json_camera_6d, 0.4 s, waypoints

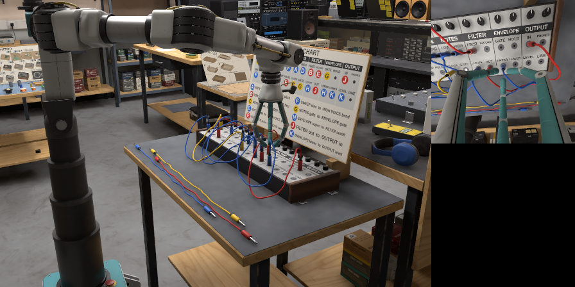R 176 0 1392, 2 94 34, -13 34 -93, 21, tips 0 -18 199, 14 9 199, -14 8 199. Base. Camera 607, -2 -94 -34
{"arm": {"position": [0.176, 0.000, 1.392], "rotation": [0.991, 0.021, -0.130, -0.130, 0.339, -0.932], "gripper": 0.021, "thumb": [0.000, -0.018, 0.199], "index": [0.014, 0.009, 0.199], "middle": [-0.014, 0.008, 0.199]}, "base": [0.000, 0.000, 0.000]}

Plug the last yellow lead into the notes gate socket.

{"arm": {"position": [0.162, -0.070, 1.382], "rotation": [0.999, -0.034, 0.033, 0.042, 0.331, -0.943], "gripper": 0.024, "thumb": [0.000, -0.019, 0.199], "index": [0.016, 0.009, 0.200], "middle": [-0.015, 0.009, 0.199]}, "base": [0.001, 0.000, -0.001]}
